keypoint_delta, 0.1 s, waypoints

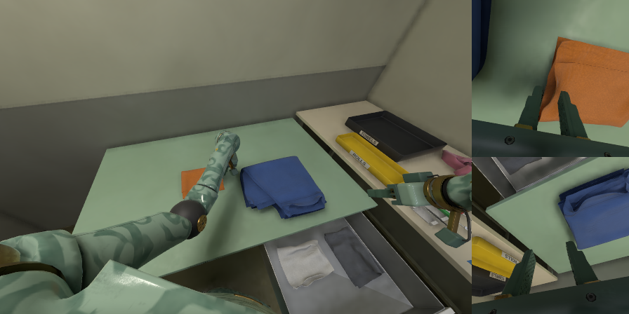R 410 387 234, -4 85 52, -100 0 -8, 44. L -70 578 454, -19 98 9, -95 -16 -26, 23. Base. Head 15 46. Camera 1415, 0 72 69, 100 0 0

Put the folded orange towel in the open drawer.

R500500500500500500500500500 L496480488501501502515499506 B500500500 E498499
